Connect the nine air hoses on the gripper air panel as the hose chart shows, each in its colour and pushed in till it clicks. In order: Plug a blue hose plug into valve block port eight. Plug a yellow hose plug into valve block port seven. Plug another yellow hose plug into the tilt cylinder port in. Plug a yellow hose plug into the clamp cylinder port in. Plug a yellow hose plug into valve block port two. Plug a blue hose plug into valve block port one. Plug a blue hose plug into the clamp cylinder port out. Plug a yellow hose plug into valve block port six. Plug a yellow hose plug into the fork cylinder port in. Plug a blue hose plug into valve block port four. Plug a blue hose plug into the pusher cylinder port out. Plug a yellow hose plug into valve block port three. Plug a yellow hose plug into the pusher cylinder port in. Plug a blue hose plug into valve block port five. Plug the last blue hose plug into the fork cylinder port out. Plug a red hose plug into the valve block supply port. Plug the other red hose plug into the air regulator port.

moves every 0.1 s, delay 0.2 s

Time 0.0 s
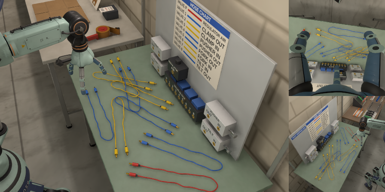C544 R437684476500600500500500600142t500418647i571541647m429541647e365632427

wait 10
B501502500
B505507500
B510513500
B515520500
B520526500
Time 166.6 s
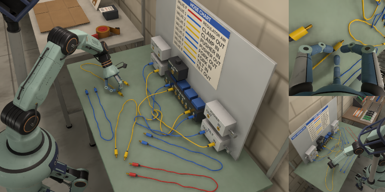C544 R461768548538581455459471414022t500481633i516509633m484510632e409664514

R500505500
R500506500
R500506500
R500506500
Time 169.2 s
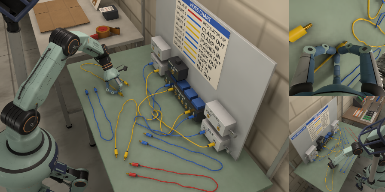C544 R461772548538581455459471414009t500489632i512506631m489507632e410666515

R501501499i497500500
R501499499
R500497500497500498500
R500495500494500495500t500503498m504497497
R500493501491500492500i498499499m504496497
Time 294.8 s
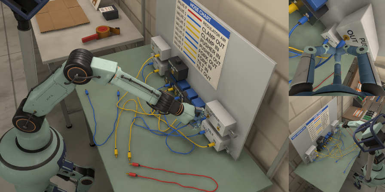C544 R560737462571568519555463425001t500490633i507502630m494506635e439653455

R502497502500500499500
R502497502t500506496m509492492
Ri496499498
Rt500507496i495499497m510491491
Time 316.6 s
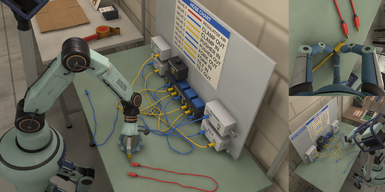C544 R480771443497581441411471465022t500481632i516509632m484510632e433649468

R500506500
R499500500
R499499500m499499501
Rt500499501
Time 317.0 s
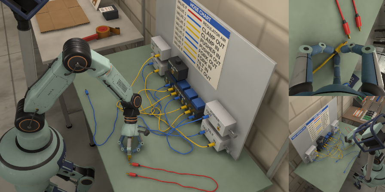C544 R480772443497581442411472465021t500482631i516509632m484510632e434650468

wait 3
R500501500t500505500i496498500m505498500
R500502500
Rt500505500i496497500
Rt500504500i496497500m505497500
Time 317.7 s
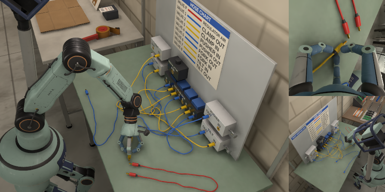C544 R480772443497581441411471465022t500481633i516509632m483509633e434650468

Rt500504500i500499500m505497500
Rt500504500i500501500
R500502500t500500499i498500499m502499498
Rt500502498i494497497m504497496
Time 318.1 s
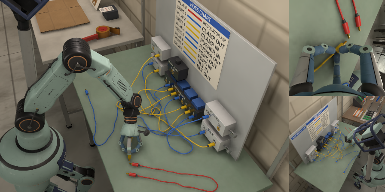C544 R480772443497581441411471465011t500487633i514507633m489507633e434650468

Ri493496496m504496495
hold
Ri495498498m504497497
Rt500503498
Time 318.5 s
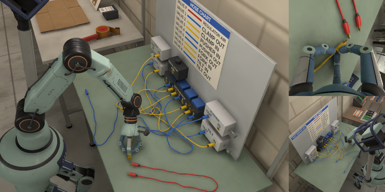C544 R480772443497581441411471465010t500488632i513507632m490506633e434650468

Ri498499500
hold
Ri499499501
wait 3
R500501499
R500499499499500500500
R500497500496500501500
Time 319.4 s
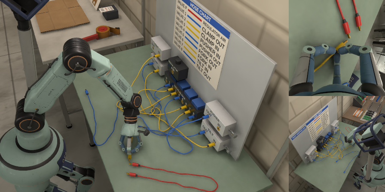C544 R480772443497581441411471465008t500488632i511506630m491506632e434650468

R500495500493500501500
R501493500488500501500t500504497i498498499m505496496
R501491501486500501500t500505497i497497499m506495496
R503490502491500499500t500506496i496497498m507494495
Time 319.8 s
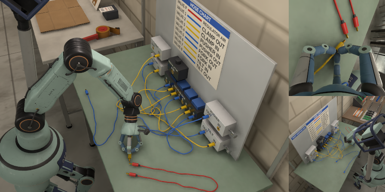C544 R480771443496578438411469466007t500488632i511506632m491506632e435651469

R506490501497499497500t500505497i494498496m507495495
R510489499501497496500i494498496
R513489499503494496500
R515488500505490496500t500504498i498499500m505495496
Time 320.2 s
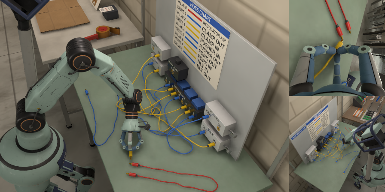C544 R481767443497569427411466471006t500489632i510504631m491506633e436652472

R517487499505486496500i498499499m506495495
R517487498505485496500t500505497
R518488498505485496500t500505497i497499499m507494495
R518488498505484496500
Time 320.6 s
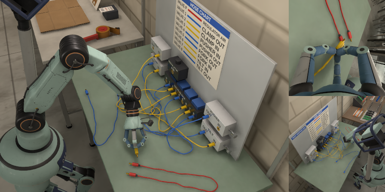C544 R488762443511573432414473457003t500489632i506503629m492506633e431647469

R518489498504484496500
R517489497504484497500
R518490497503484497500
R519489498503483497500t500506497
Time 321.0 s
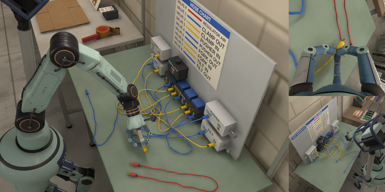C544 R497756442530576442425481436002t500490632i506503629m492506633e424642465

R518490498502484498500
R519490497502484498500i497498498m508494494
R520490498502483497500
R520490498501483497500t500506496i496498498
